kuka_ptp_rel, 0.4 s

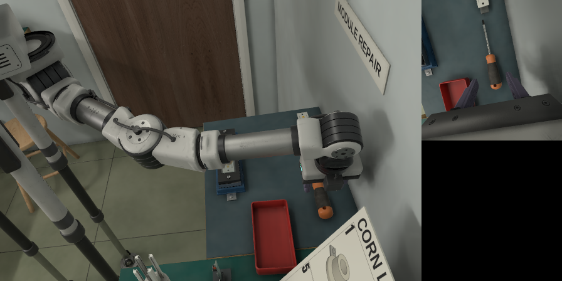R joints 70 84 -72 40 -92 99 -95, 706 -487 85, 10 25 -96, 91 -42 -1, 61. Torso joints 670. Camera 358 -880 759, 20 69 -70, 89 -43 -16

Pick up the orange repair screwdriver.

PTP_REL {A1 -0.48, A2 -1.74, A3 -0.84, A4 -1.37, A5 -0.65, A6 -2.00, A7 -1.39}
